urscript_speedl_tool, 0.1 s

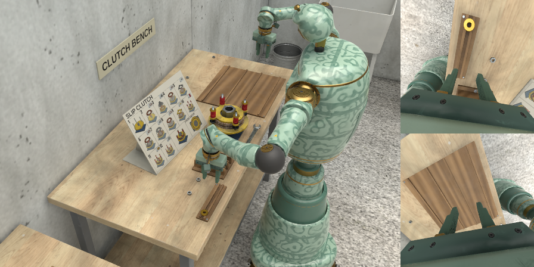R 317 1056 1946, 0 100 0, 81 0 -58, 43. L 35 1177 1171, 0 100 0, -91 0 42, 44. Base. Camera 1273, 0 63 78, 100 1 0

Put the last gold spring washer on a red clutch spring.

speedl(in_tool([0.000, 0.000, 0.000, 0.00, 0.00, 0.00]), a=5) # right
rq_move(156) # right
speedl(in_tool([0.216, -0.045, 0.072, 0.00, 0.00, 0.00]), a=5) # left
rq_move(154) # left
set_base([0.000, 0.000, 0.00])
